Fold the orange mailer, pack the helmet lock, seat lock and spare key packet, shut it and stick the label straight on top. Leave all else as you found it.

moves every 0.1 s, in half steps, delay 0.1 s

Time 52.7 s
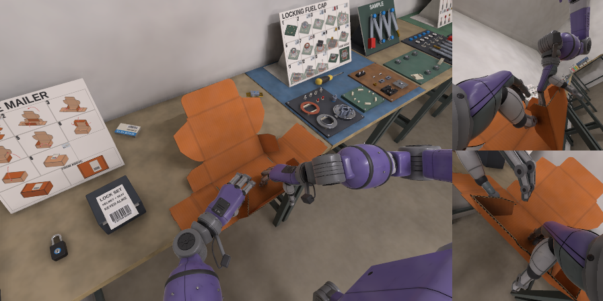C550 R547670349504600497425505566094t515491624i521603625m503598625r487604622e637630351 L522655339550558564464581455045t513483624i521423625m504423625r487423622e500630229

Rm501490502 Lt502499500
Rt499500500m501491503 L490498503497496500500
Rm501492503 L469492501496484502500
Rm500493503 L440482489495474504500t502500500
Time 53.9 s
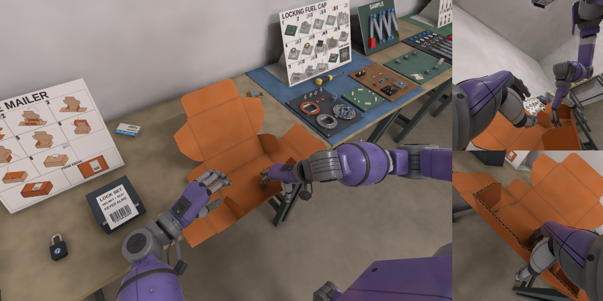C550 R546670350507600493425509566069t515511627i521595626m503595625r487596621e635630352 L502637331566549556471586458045t515483624i521423625m504423625r487423622e492621229

R503520500491502488500t501513497i500485500m500492500r500497500 L489506547471490462500i500501500
R503520500t501515494i500473497m500481499r500491500 L490516553463484456500
R503520500491500488500t500507496i500476497m500484499r500490500 L487516556463482456500
R504520498491500488500t500495500i500485499m500495500r500495500 L490516553465480457500
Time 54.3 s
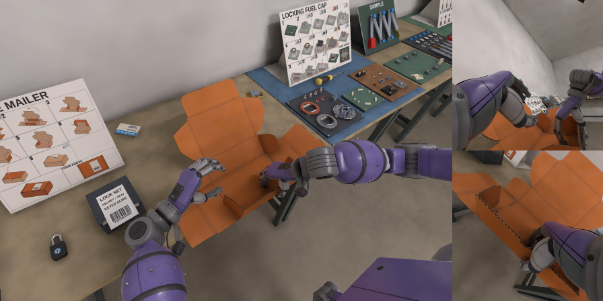C550 R545670351509599491426512566037t516531623i521587626m504580625r487589622e633629353 L500637340576540551498580440044t515483624i521424625m504423625r487423622e491623238

R504518498493500489500t499487501i500496500r500495500 L490516553463480456500t500499500r500501500
R503514500495500491500t499477502i500511501m500511501r500501500 L490518553463482456500m500501500
R500512503493500492500t499489501i500503501m500502501r500492500 L488518551462482458500
R499512504493500492500t499488500i501509501m500507501r500498500 L488518551463480459500
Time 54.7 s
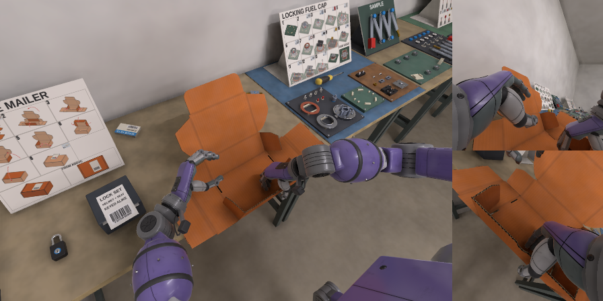C550 R545670350513598488427517566048t515514624i521577625m504578624r487585621e631629353 L498640351581528551530556423044t515482624i521424625m504424625r487423622e492624243

R499512504495502494500t500496500i501508501m500506501r500496500 L490516548465482460500t500499500
R499512504495502494500t500490499i501516500m500513501r500506500 L493514542470484464500t499500500
R498510506t500497500i501513501m500510502r500502500 L493512532477488474500t499500500
R497512508496500495500t500497500i501518500m500514501r500505500 L497508518488492486500t500501500
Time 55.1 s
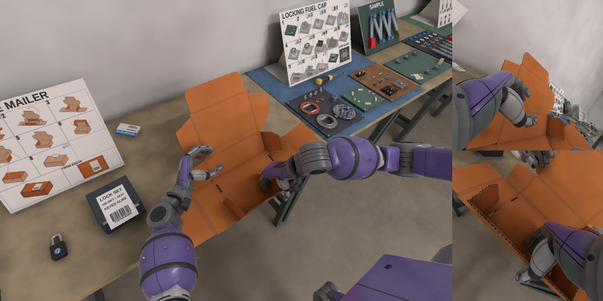C550 R545670350516598486428521566058t515505624i521577625m504579624r487583621e630629353 L497642361581519555550526417043t515482624i521424625m504424625r487423622e491623247

R493512509496500495500t500502500i501517500m500512501r500502500 L497504508t501500500
R493512509495502496500t500503500i501519499m500513501r500502500
R493512509495502496500i500505501m500505502r500497501
R494514511496502495500t500507500i500498500m500500501r500491500
